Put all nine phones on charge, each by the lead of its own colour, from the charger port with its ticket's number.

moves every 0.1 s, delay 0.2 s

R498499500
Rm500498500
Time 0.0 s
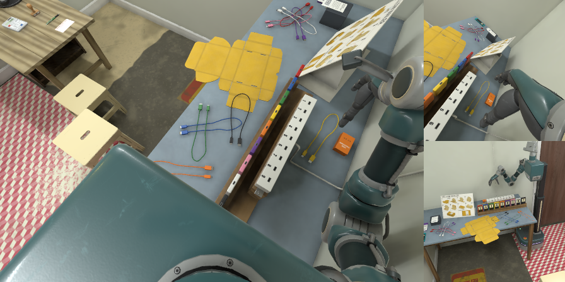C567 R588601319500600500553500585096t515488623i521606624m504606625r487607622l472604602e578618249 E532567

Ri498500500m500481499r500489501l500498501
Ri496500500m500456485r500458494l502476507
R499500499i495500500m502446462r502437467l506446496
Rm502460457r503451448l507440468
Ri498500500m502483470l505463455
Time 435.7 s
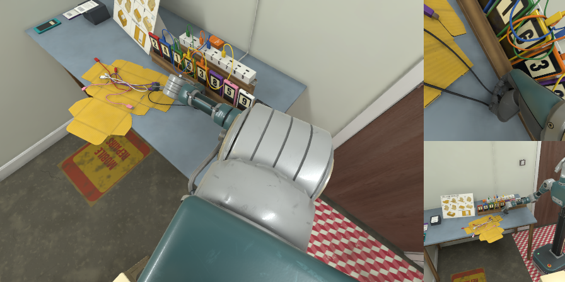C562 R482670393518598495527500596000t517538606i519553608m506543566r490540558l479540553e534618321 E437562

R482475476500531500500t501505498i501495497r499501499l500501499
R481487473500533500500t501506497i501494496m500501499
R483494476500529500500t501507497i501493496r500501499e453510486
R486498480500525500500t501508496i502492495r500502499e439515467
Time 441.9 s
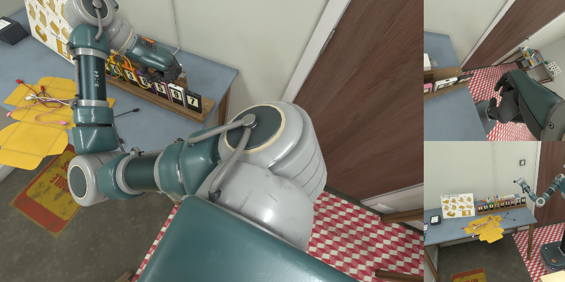C562 R468602353501599489599500516007t517531606i518563607m507543574r490540566l478539560e448595281 E437562

E570465
E586457
E579460
E553474
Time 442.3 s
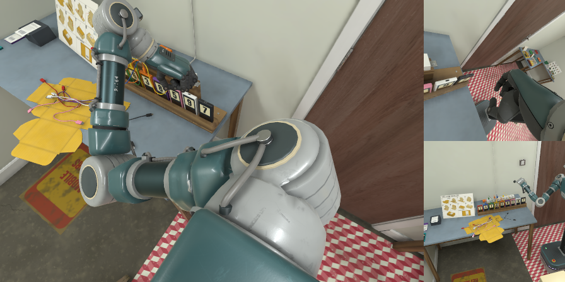C558 R483603355500599489600500504007t517531606i518563607m507543574r490540566l478539560e454596286 E444558

hold
hold
hold
hold
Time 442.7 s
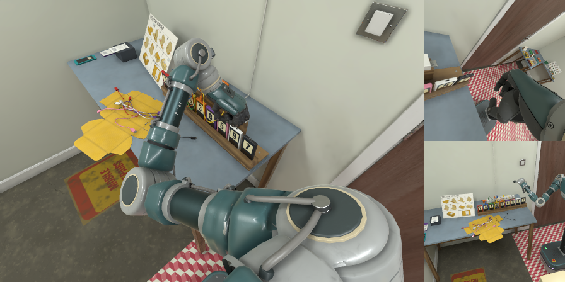C550 R517605354497599490597500477007t517531606i518563607m507543574r490540566l478539560e470598295 E460550

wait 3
R499500500500498501500
R497502504499495502500
R493505509498490504500e504502504
R489507515497484506500e506503506
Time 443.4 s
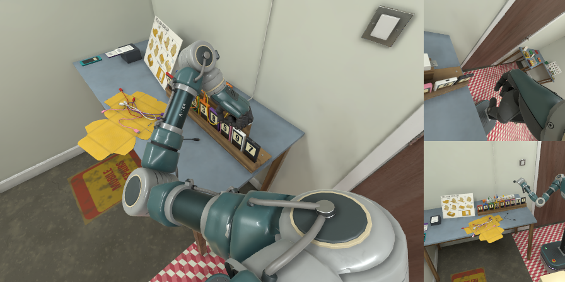C550 R517606354496599489598501478007t517531606i518563607m507543574r490540566l478539560e470598296 E461550

R486510520496479507500e507503507
R482512523495474509500e507503508
R477514525494469510500e509504509
R474516527493464511500e510504510
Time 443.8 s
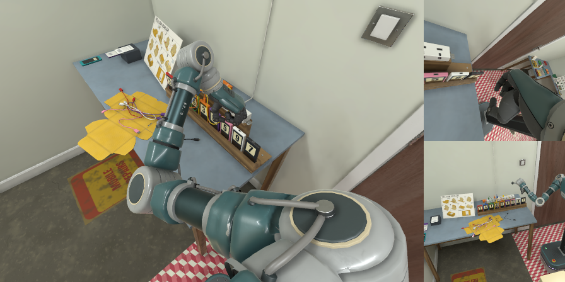C550 R512609361492598482600509502007t517531606i518563607m507543574r490540566l478539560e472599298 E461550

R471518528492460512500e511504511
R468520526492457513500e513505512
R465522524492454514500e514505512
R464523521492451514500e515505513
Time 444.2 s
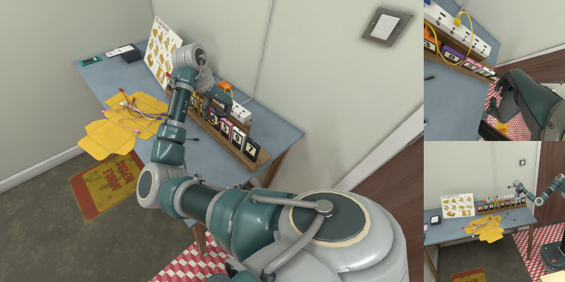C550 R501616372490593465582527550007t517531606i518563607m507543574r490540566l478539560e477601303 E461550

R464524518492449514500e516505513
R465525514493449515500e517505513
R466525509494449516500e518504513
R468525505495450517500e518504512
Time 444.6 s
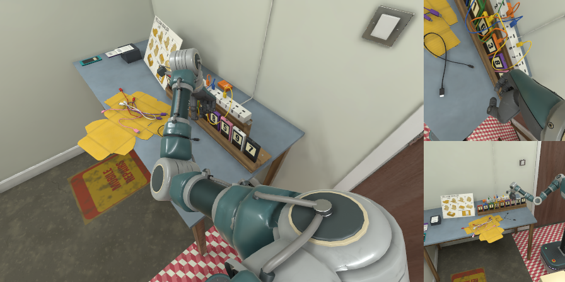C550 R486626381503587450525548584007t517531606i518563607m507543574r490540566l478539560e483603308 E461550

R471524502496452518500e518503512
R473524499497455519500e518503512
R476522497499458520500e518503511
R479520495500462521500e518503510
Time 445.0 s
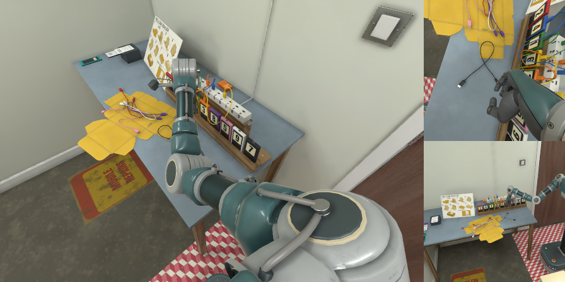C550 R474637383519585451455552572007t517531606i518563607m507543574r490540566l478539560e490604313 E461550

R482517494501466521500e517502510
R484515494502470520500e516501510
R487512494502474519500e514500509
R489510494502479518500e513500508
